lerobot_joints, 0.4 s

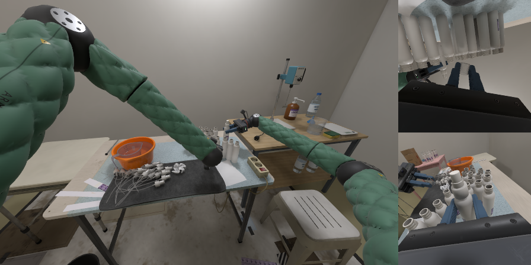R joints 65 54 -60 78 146 -73 101, 880 -328 151, 0 97 -26, 100 0 0, 34. L joints 124 0 -131 116 28 -71 -68, 749 -184 156, 93 -21 -31, 32 87 38, 20. Torso joints 475. Camera 152 -22 541, 87 -15 -47, -17 -98 0
{"right_j1.pos": 64.8, "right_j2.pos": 53.7, "right_j3.pos": -59.7, "right_j4.pos": 78.2, "right_j5.pos": 145.8, "right_j6.pos": -72.7, "right_j7.pos": 100.6, "right_grip.pos": 31, "left_j1.pos": 124.0, "left_j2.pos": -0.3, "left_j3.pos": -131.3, "left_j4.pos": 116.2, "left_j5.pos": 27.7, "left_j6.pos": -71.1, "left_j7.pos": -67.8, "left_grip.pos": 19, "t1.pos": 474.7}

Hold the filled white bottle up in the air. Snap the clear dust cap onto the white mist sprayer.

{"right_j1.pos": 67.7, "right_j2.pos": 54.0, "right_j3.pos": -60.7, "right_j4.pos": 78.3, "right_j5.pos": 146.8, "right_j6.pos": -73.5, "right_j7.pos": 102.2, "right_grip.pos": 22, "left_j1.pos": 128.6, "left_j2.pos": 4.5, "left_j3.pos": -130.3, "left_j4.pos": 114.4, "left_j5.pos": 14.2, "left_j6.pos": -58.2, "left_j7.pos": -97.3, "left_grip.pos": 0, "t1.pos": 474.3}
